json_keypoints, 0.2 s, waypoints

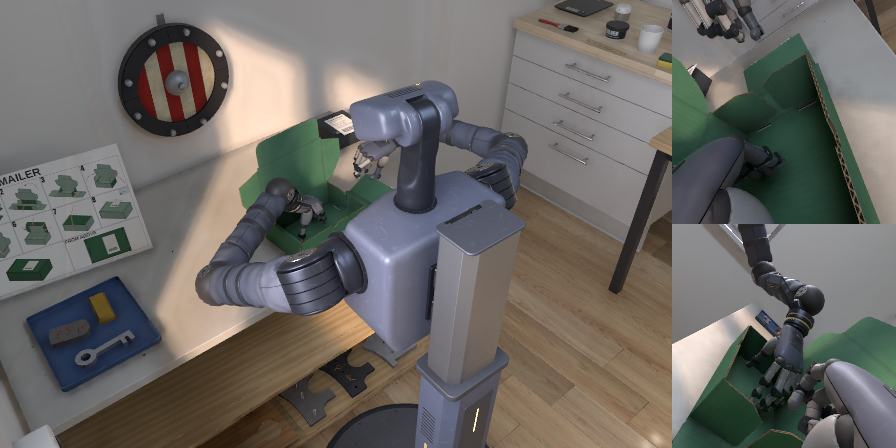R 536 -254 102, 9 46 -88, -7 89 46, 25, tips 17 20 106, 16 75 107, 6 44 74, -10 40 66, -21 39 60. L 525 -60 24, 0 0 -100, -38 92 0, 96, tips 15 9 124, 21 -102 126, 4 -103 126, -12 -104 122, -28 -102 103. Base. Camera -621 634 1143, 64 -43 -64, -58 -81 -3
{"right": {"points": [525.1, -309.2, 208.1, 538.0, -273.3, 92.2, 534.7, -233.9, 112.6], "thumb": [16.9, 19.7, 106.2], "index": [16.5, 74.9, 107.5], "middle": [5.8, 43.5, 74.2], "ring": [-9.9, 39.9, 65.8], "little": [-20.9, 39.1, 59.8]}, "left": {"points": [524.7, -60.2, 143.7, 502.9, -6.6, 23.6, 547.3, -113.8, 23.8], "thumb": [14.8, 9.3, 123.9], "index": [21.0, -101.7, 125.6], "middle": [3.7, -103.0, 125.8], "ring": [-12.4, -103.6, 121.7], "little": [-28.3, -102.5, 103.2]}, "base": [0.0, 0.0, 0.000]}

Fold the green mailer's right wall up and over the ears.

{"right": {"points": [553.6, -352.6, 198.2, 557.0, -316.0, 81.8, 553.8, -276.9, 102.5], "thumb": [16.9, 19.5, 106.2], "index": [16.2, 74.8, 107.8], "ring": [-10.0, 39.3, 66.1], "little": [-21.3, 38.4, 59.9]}, "left": {"points": [521.6, -43.4, 133.5, 499.3, 9.8, 13.5, 544.6, -96.7, 13.6], "thumb": [15.0, 9.3, 124.2], "index": [21.0, -103.1, 125.5], "middle": [3.6, -103.4, 125.9], "ring": [-12.5, -103.6, 121.7]}}
